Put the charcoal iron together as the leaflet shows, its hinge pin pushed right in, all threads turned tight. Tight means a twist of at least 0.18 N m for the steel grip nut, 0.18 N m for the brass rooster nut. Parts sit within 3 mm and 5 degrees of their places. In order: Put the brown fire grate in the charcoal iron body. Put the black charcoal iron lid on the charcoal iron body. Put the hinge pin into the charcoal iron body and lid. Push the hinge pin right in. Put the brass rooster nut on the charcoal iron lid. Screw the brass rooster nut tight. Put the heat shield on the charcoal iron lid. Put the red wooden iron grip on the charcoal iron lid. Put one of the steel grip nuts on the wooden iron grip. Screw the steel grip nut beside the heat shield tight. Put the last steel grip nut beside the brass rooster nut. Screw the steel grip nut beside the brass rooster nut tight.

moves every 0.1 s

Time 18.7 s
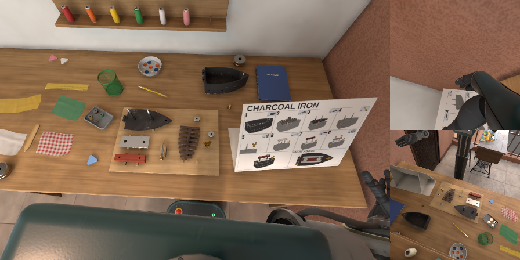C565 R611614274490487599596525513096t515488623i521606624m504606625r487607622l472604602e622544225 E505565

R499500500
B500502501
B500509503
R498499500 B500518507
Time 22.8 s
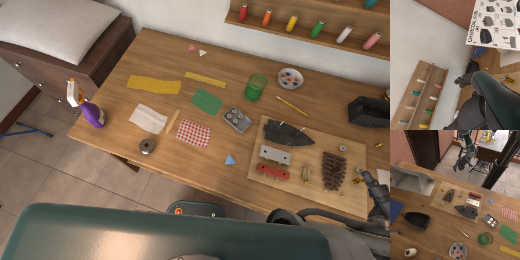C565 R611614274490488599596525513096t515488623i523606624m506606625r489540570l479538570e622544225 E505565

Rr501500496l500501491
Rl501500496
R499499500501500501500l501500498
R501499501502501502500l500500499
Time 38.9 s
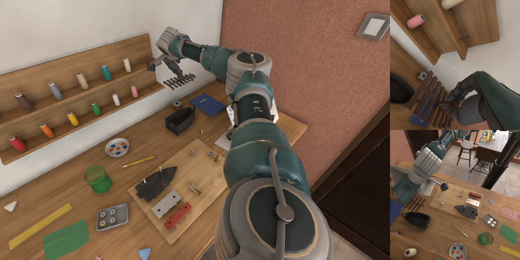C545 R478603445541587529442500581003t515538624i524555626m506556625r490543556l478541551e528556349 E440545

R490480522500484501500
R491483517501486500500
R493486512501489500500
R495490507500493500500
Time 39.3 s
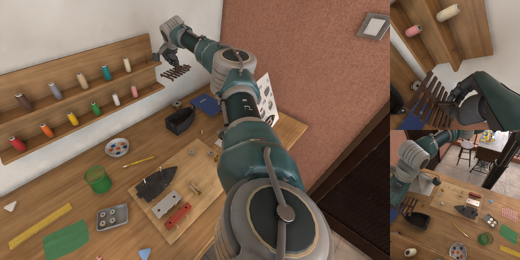C545 R474596455534587537427500568003t515538624i524555626m506556625r490543556l478541551e519555350 E440545

R498493502500496500500
hold
hold
R501498496
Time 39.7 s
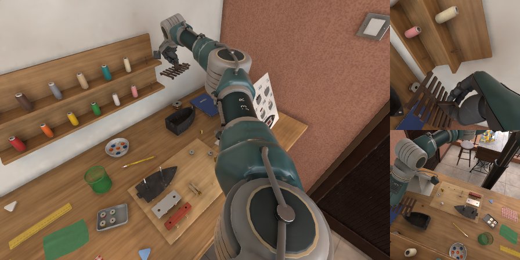C545 R474595456533587537425500566003t515538624i524555626m506556625r490543556l478541551e516555350 E440545

hold
hold
hold
hold
R501497495
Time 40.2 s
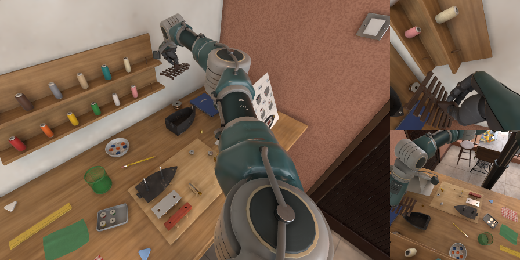C545 R474595456533587537425500566003t515538624i524555626m506556625r490543556l478541551e515555350 E440545

R502497494
hold
hold
hold
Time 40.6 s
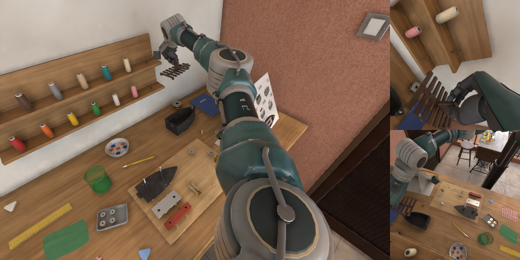C545 R474595456533587537425500566003t515538624i524555626m506556625r490543556l478541551e517555350 E440545

hold
hold
R501501495
R501505495e495505500
R501511496e494512500
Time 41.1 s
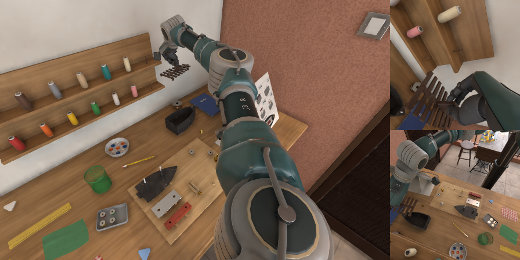C545 R474596455533587537425500566003t515538624i524555626m506556625r490543556l478541551e517555350 E440545

R500515497e493520500
R500520496e494522500
R501525496e495524500
R501525496t502518493i497487494m500493497e495526500
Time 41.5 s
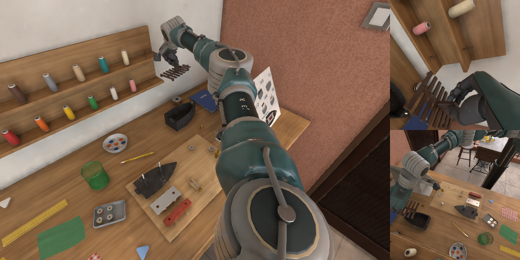C545 R474597455533587537425500566003t515538624i524555626m506556625r490543556l478541551e517553350 E440545

R501523496e494526500
R501521496e494525500
R501521496e494526500
R500522496e494526500
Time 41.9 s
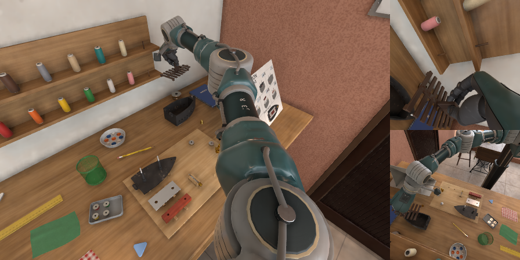C545 R474597455533587537425500566003t514538624i523554625m506556625r490543556l478541551e517554350 E440545

R500521496e494524500
R500518497e494522500
R501514496e494518500
R501513496e494517500
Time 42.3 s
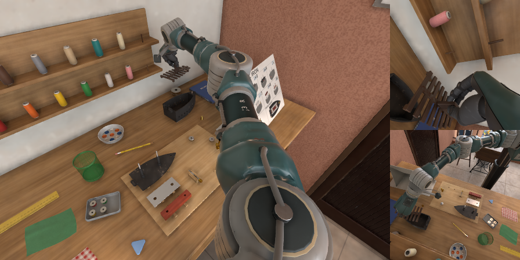C545 R474598455533587537425500566003t514538624i523554625m506556625r490543556l478541551e517555350 E440545

R501516496e495519500
R500519496e494522500
R500520497e494524500
R500518497e494523500
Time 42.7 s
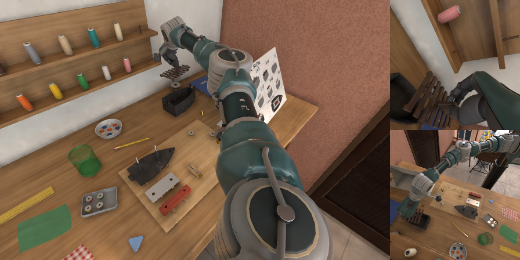C545 R474597456533587537425500566003t514538624i523554625m506556625r490543556l478541551e517555350 E440545

R501515496e495519500
R501514496e495516499
R501515496e495519500
R501521497e494524500
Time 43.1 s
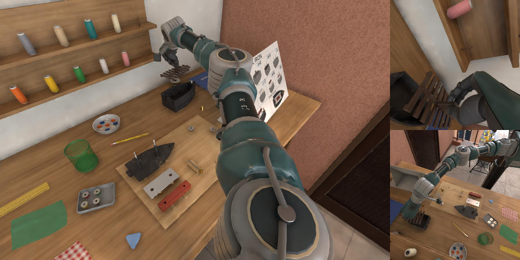C545 R474597456533587537425500566003t514538624i523554625m506556625r490543556l478541551e517553350 E440545

R500521497e494526500
R500520497e494524500
R500516496e495520500
R501515496e495518500
